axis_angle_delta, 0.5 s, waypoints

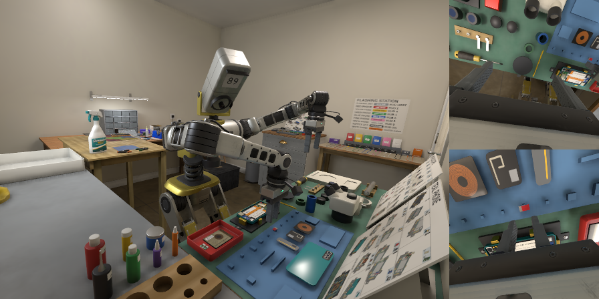R 415 -75 46, 0 0 -100, -4 -100 0, 28. L 419 228 258, 0 0 -100, 0 -100 0, 110. Base. Camera 707 -707 430, -63 75 -22, 76 65 6

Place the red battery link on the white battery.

right position: 1.9 -0.5 -1.9; rotation: -0.61 -0.73 0.31 0.3
left position: 0.0 0.0 0.0
base: 0.0 0.0 0.0
